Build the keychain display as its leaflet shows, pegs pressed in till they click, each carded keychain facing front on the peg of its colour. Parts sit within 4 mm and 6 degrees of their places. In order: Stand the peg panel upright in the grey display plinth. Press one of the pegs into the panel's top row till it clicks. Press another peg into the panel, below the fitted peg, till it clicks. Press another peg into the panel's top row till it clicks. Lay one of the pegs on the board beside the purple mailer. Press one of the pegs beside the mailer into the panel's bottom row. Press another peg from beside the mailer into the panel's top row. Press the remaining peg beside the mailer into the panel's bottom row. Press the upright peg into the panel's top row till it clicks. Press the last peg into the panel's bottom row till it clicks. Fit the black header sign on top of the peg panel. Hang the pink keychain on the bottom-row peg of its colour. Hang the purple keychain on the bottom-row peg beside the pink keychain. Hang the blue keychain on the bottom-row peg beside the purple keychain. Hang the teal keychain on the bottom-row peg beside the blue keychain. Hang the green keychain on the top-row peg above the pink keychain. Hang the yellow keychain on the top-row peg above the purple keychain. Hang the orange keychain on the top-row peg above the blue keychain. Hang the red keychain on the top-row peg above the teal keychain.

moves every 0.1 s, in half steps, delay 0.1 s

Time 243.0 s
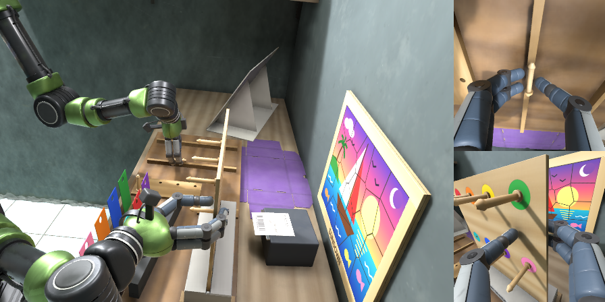C530 R500594363585500553553500415030t500475645i512523646m488523646e391609365 L471640477515599500503500600015t500516646i512485647m488484647e382608484

hold
Lt500497500i500503500m500502500
L496498503501502498500t500495500i500506500m500505500
Lt500494500
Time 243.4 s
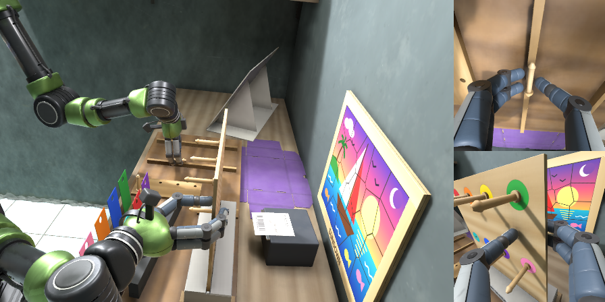C530 R500594363585500553553500415030t500475645i512523646m488523646e391609365 L471640477515599500503500600014t500516646i512485647m488485647e382608484

Lt500494500i500506500m500505500
Lt500494500i500501500m500505500
Lt500498499i500503499m500501500
Lt500495497i500506497m500504498
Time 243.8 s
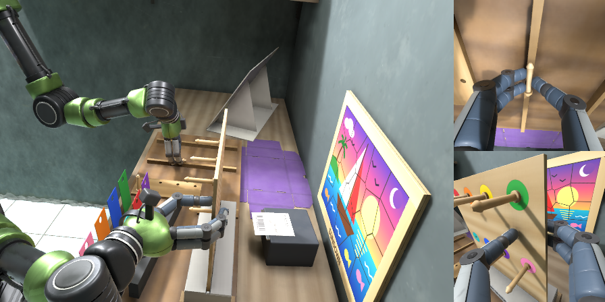C530 R500594363585500553553500415030t500475645i512523646m488523646e391609365 L471640477516599500504499600005t500511646i512488648m488489647e382608484

L499498502t500494496i500508496m500505497
L499492502i500507497
L500484500498500499500m500505498
L508472486488502498500
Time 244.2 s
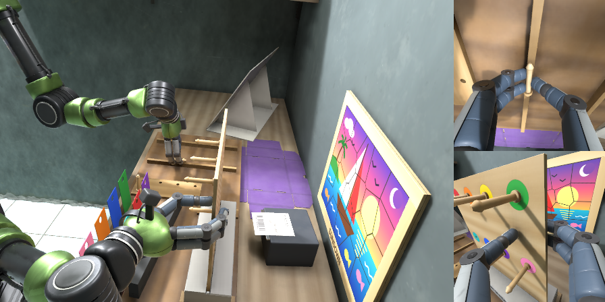C530 R500594363585500553553500415030t500475645i512523646m488523646e391609365 L471640477516599500504499600004t500510645i512489647m488489646e382608484

L517464464475506496500
L532464428457508495500
L541468395441510496500
L544464372430508499500
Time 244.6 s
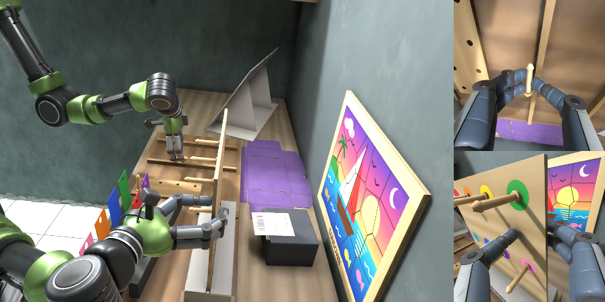C530 R500594363585500553553500415030t500475645i512523646m488523646e391609365 L474635472517598489506510599004t500510645i512489647m488489646e384607484

L540458358426506503500
L536448353423504508500
L531444351422502510500
L526440350422502510500
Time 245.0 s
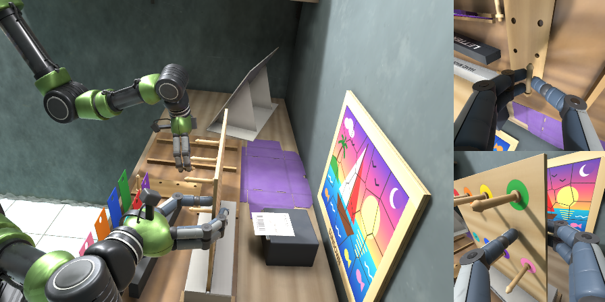C530 R500594363585500553553500415030t500475645i512523646m488523646e391609365 L481630450515587453510546588004t500510645i512489647m488489646e392602482

L524438350422502510500
L523436349422502510500
L524436350421500512500
L527440358425500512500
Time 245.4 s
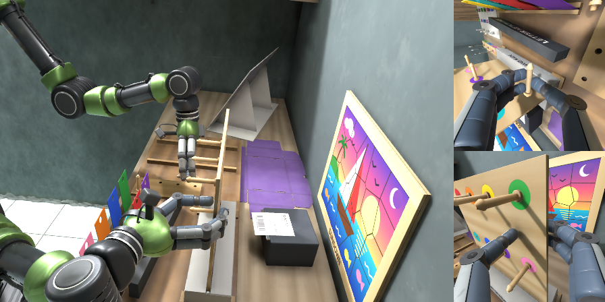C530 R500594363585500553553500415030t500475645i512523646m488523646e391609365 L485620425510561422507578562004t500510645i512489647m488489646e398597480

L533446375435500511500
L540462413455500508500
L542478452
L532490483
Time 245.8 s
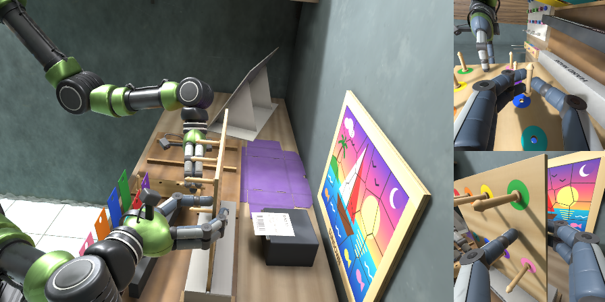C530 R500594363585500553553500415030t500475645i512523646m488523646e391609365 L490611404506530405502595531004t500510645i512489647m488489646e404591477

hold
hold
hold
L497498501
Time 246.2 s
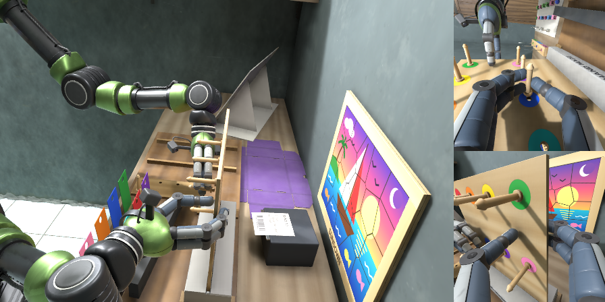C530 R500594363585500553553500415030t500475645i512523646m488523646e391609365 L494610401506526404501596526004t500510645i512489647m488489646e408587476

L497498501498500499500
hold
hold
hold
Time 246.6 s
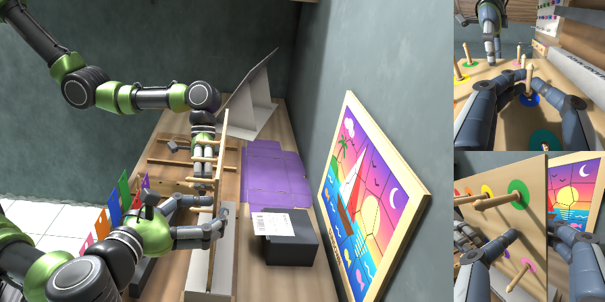C530 R500594363585500553553500415030t500475645i512523646m488523646e391609365 L494610401506526404501597526004t500510645i512489647m488489646e408587476

L498502504499498497500
L499506502500498496500
L501506503
L504502502t500495499m500506498
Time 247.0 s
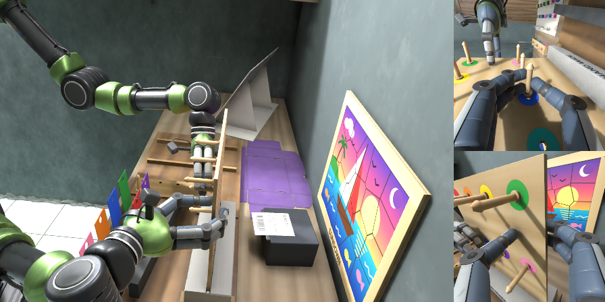C530 R500594363585500553553500415030t500475645i512523646m488523646e391609365 L494610401507525404502597526004t500510645i512489647m488489646e407588476

L505500503
L506498501
L504498502
L504498502
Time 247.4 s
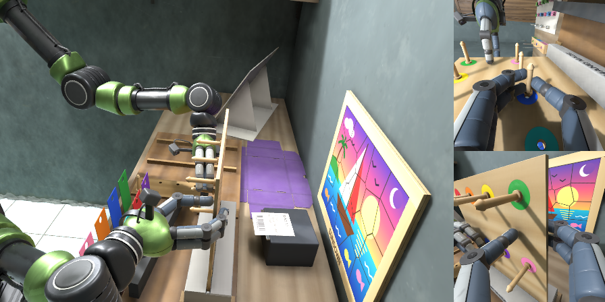C530 R500594363585500553553500415030t500475645i512523646m488523646e391609365 L495611401508525404503597526004t500511646i512490647m488490646e408587476

hold
hold
hold
L493498501
L487498502
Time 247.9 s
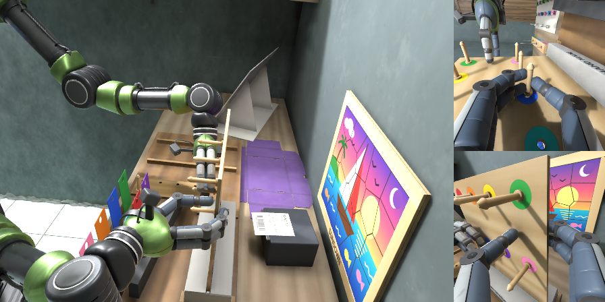C530 R500594363585500553553500415030t500475645i512523646m488523646e391609365 L496611401508525404503597526004t500511646i512490647m488490646e409587476

L486496501501498498500
hold
L496496500
L502496501498498499500
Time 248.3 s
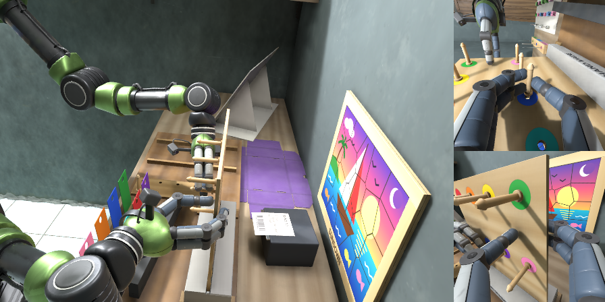C530 R500594363585500553553500415030t500475645i512523646m488523646e391609365 L495611401508526404503596526004t500511646i512490647m488490646e407588476

hold
L505498503
L504498502
L504498502
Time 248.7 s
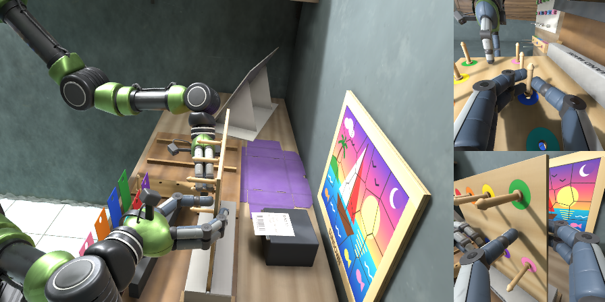C530 R500594363585500553553500415030t500475645i512523646m488523646e391609365 L495610401509525404503597526004t500511646i512490647m488490646e407588476

hold
hold
hold
R496498503 Lt500491496i500507498m500507497
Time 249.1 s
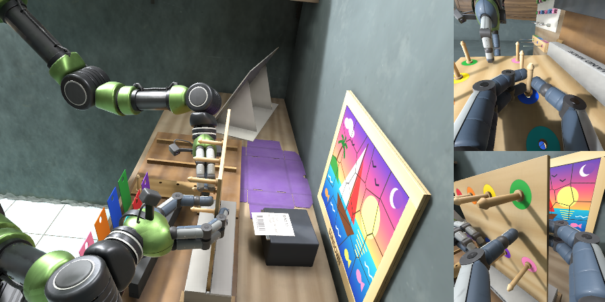C530 R500594363585500553553500415030t500475645i512523646m488523646e391609365 L496610401509525404503597526004t500511646i512490647m488490646e408588476

R495498502 L499498502501498498500t500482491i500514494m500514493
R492498502 L502500501t500474484i500521490m500521489
R490498501i500499501 L506498501t500474484i500522489m500522489
R490498501 L511498501m500522488
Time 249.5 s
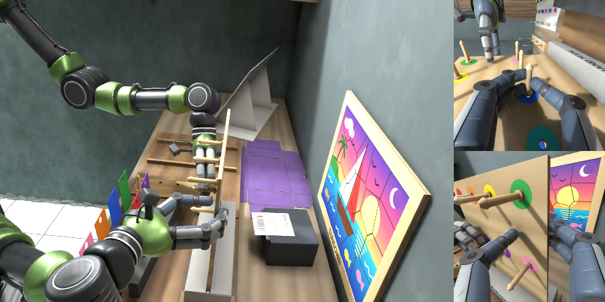C530 R500594363585500553553500415031t500475645i512524646m488523647e390609365 L496611401510526404503597526001t500508644i512490647m488490646e407588476

R490498501 L513498500t500476486i500523488
R490498501 L515498501m500523488
R490498501i500497499 L513502500i500515492m500520491
Rm500498500 L511498501t500488493i500512493m500512494
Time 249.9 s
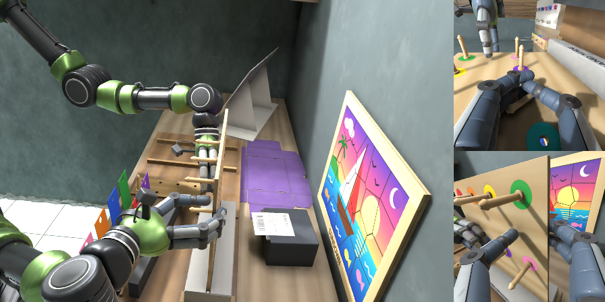C530 R499594363584500553553500416032t500475645i512524648m488525647e390609365 L498611401510526404504596526000t500498639i512498643m488497643e409586476

R492498502 Lt500486491i500514492m500514493
Rm500496499
Ri500495498m500494499
Ri500494498m500493498
R499498502500500500500i500493498 L499498502500500500500
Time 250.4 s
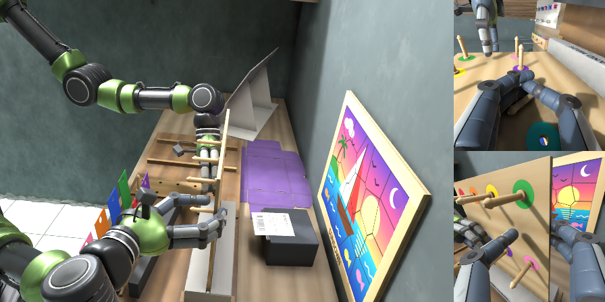C530 R499594363584500554554500416034t500475645i512526648m488527648e390609365 L499611401510526404504596526000t500498639i512498643m488497643e410585475

Ri500493498m500492498
Ri500493497m500492498 Lt500487491i500514493
Ri500494498m500493498 Lm500513493
Ri500494498 Li500513493
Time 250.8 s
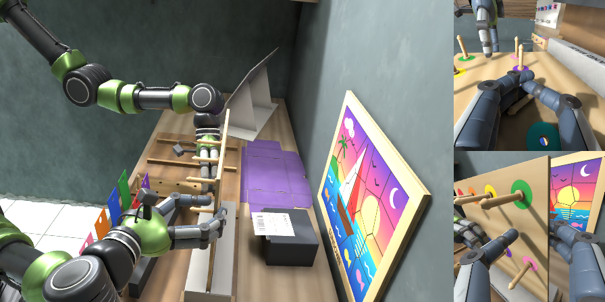C530 R499594363584501554554500416031t500475645i512523646m488524647e390609365 L498611401510526404504596526000t500498639i512498643m488497643e410585475

Rm500494498 Lt500489492i500512493m500512494
Lt500494495i500507496m500507496
L499498502t500499499i500503499m500503499
R498498504i500496499m500495499 Lt500505502i500498501m500498501
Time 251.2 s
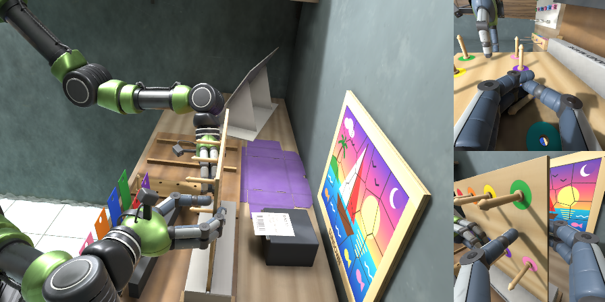C530 R499594363584501554554500416030t500475645i512522646m488523646e390609365 L498611401510526404504596526000t500499639i512498643m488497643e409586475

L497498501t500510504i500493503m500493503
R501498503499502497500 Lt500509504m500493503
hold
Ri500497500 Lt500498499i500502499m500500501
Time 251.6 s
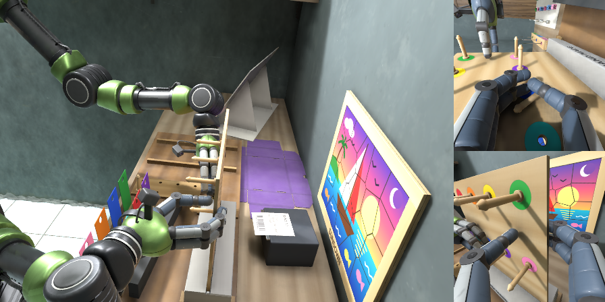C530 R500594363584500554554500416029t500475645i512521646m488521646e390609365 L498611401510526404503596526000t500508642i512492646m488493645e409586476

Ri500498500m500497500 Lt500485492i500512494m500510495
R496498503500500500500i500499500m500498500 Lt500476486i500520490m500517491
Ri500499500m500499500
Lt500491495i500510495m500510495
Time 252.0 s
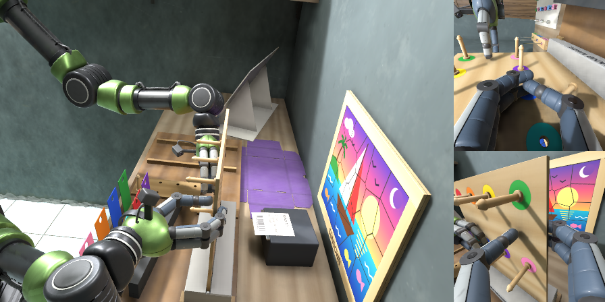C530 R500594363585500553553500415028t500475645i512521646m488521646e390609365 L498611401510526404504596526000t500499638i512498643m488496643e409586475

Ri500500501m500499500 Lt500498499i500504498m500504498
Rm500500499 Lt500504503i500499501m500499501
Rm500501500 Lt500509505i500494503m500495503
R496498503i500500499 Lt500509505i500494503m500494503
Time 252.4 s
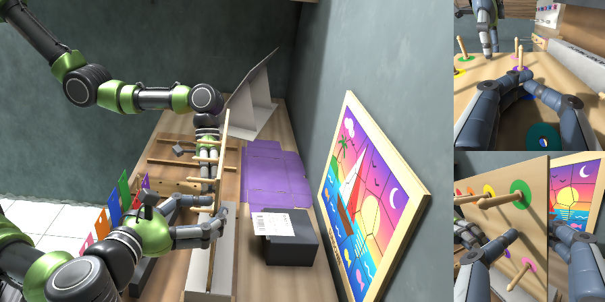C530 R500594363585500553553500415029t500475645i512522647m488522646e390609365 L498611401510526404504596526000t500501640i512496644m488495644e409586475

Ri500500499 Lt500508503i500495502m500495502
L495498502t500501500i500501499m500499500
L493498501t500487493i500511495m500509496
L490498501t500477487i500519490m500517491
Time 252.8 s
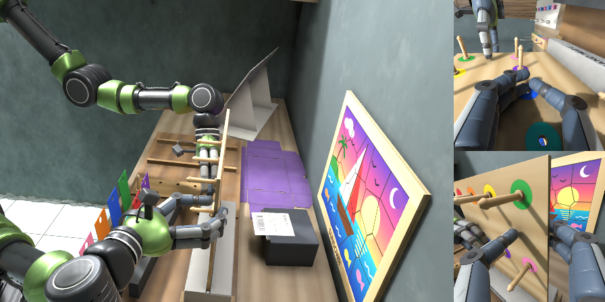C530 R500594363584500553553500416030t500475645i512523646m488523647e390609365 L498611401510526404504596526000t500507643i512493646m488493645e409586476

L488498501t500479487i500517490m500517491
Ri500501500m500501500 L487498502t500488493i500511494m500511495
Lt500512506i500495504m500495504
L492496502t500510506i500496504m500497504
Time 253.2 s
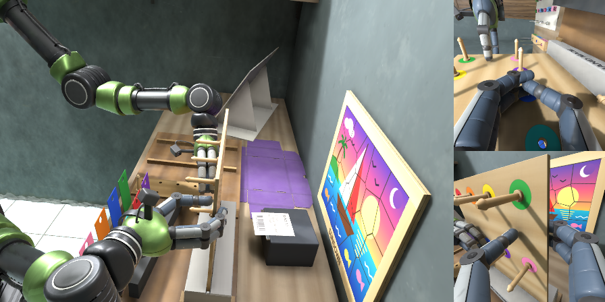C530 R500594363585500553553500415030t500475645i512523646m488523647e390609365 L497611401510526404503596526000t500499639i512498644m488497644e408587476

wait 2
Lt500500501m500501500
Lt500499501i500501500
Lt500499499i500503498m500504498
L488500505t500501499i500501499m500501499
L467500514499498502500t500517502i500484502m500484502
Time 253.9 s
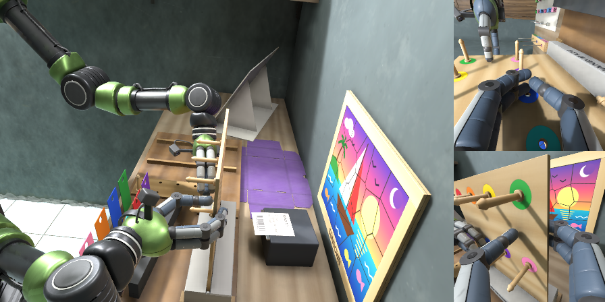C530 R500594363585500553553500415031t500475645i512523646m488523647e390609365 L496611401510526404504596526000t500508645i512495647m488495647e408588476

L455500521495490509500t500535502i500467502m500467502
L456498522490474519500t500539501i500463501m500464501
L467496519482462529500i500470499m500470499
L478498515478452536500i500481498m500481498
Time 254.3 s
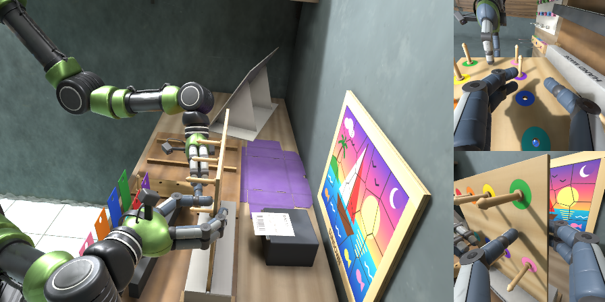C530 R500594363585500553553500415031t500475645i512523646m488523647e390609365 L491611403514524404499597524050t500537647i512470649m488470649e402593478

L482498513476450540500
L483498514478448540500
L483498514478450540500
L483498514476448540500
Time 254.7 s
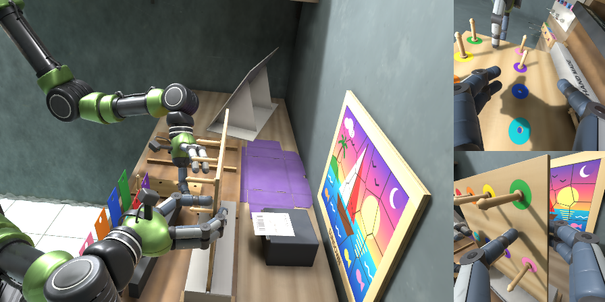C530 R500594363585500553553500415031t500475645i512523646m488523647e390609365 L489611405535519408474596510081t500550646i512451647m488452647e393601480

L486498513476448540500
L486498513476448540500
L489498512476450540500
L491500513478450540500
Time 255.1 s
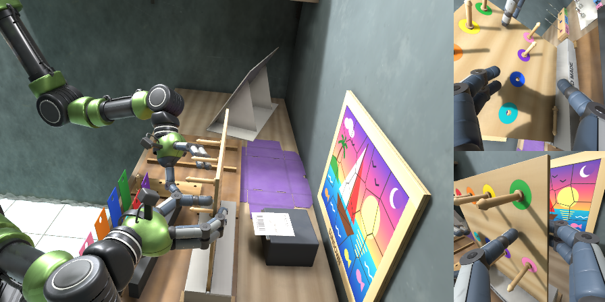C530 R500594363585500553553500415031t500475645i512523646m488523647e390609365 L488610408556518419454588488082t500550646i512451647m488451647e385606482

L495502513478450540500
L497506514476448540500
L500510513476448540500
L498514512475448539500
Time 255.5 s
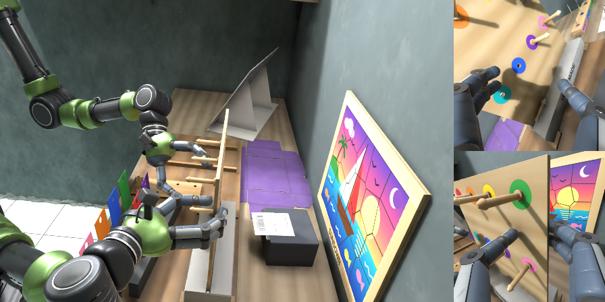C530 R500594363585500553553500415031t500475645i512523646m488523647e390609365 L487611410572524434442573464082t500550646i512451647m488451647e380609482

L500516513475448539500
L501518514475448539500
L502522513475448539500
L502524513475448539500
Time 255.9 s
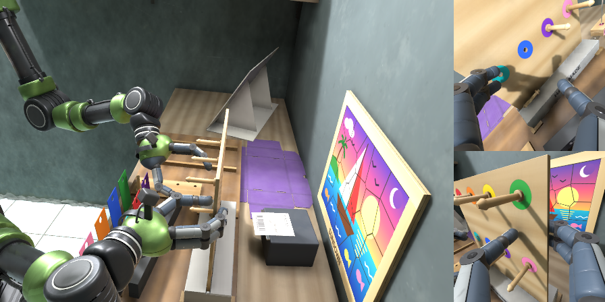C530 R500594363585500553553500415031t500475645i512523646m488523647e390609365 L488614412582533453443554438082t500550646i512451647m488451647e376610482

L504526514475448539500
L504526514475448539500
L506526514475448539500
L508526515474448536500
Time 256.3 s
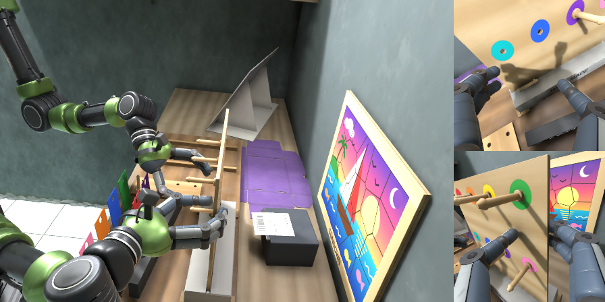C530 R500594363585500553553500415031t500475645i512523646m488523647e390609365 L489618414584546471454533417082t500550646i512451647m488451647e375611481

L511528513474450536500
L516532513475452534500
L525536509480462528500
L536540506488474518500
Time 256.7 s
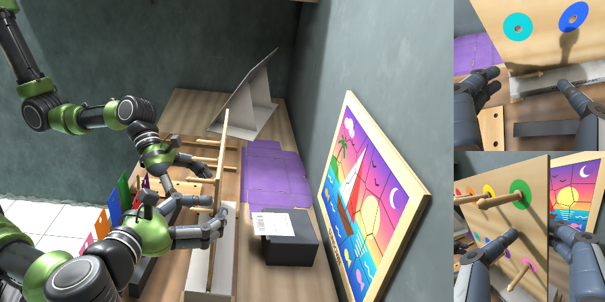C530 R500594363585500553553500415031t500475645i512523646m488523647e390609365 L491623417579560487475513404082t500550646i512451647m488451647e376610479

L535534503
L524522502
hold
hold
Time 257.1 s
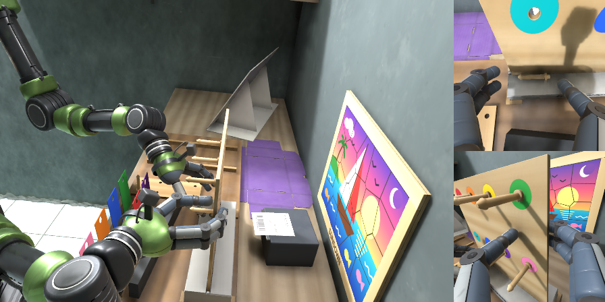C530 R500594363585500553553500415031t500475645i512523646m488523647e390609365 L496629417575565493485506401082t500550646i512451647m488451647e380607477

hold
hold
hold
L509510500
